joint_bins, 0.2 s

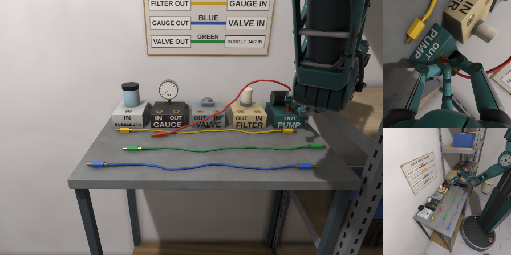R joints 79 30 70 12 -91 -55, 308 -514 83, 76 -32 -57, 53 -21 82, 1, tips 0 0 146, 11 7 152, -11 6 152. Torso joints 765. Base. Camera -38 253 384, 66 -61 -45, -68 -73 0

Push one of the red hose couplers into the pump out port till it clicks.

128 128 123 128 133 127 0 128 125 129 131 130 131 125 131 131 128 128 128 128
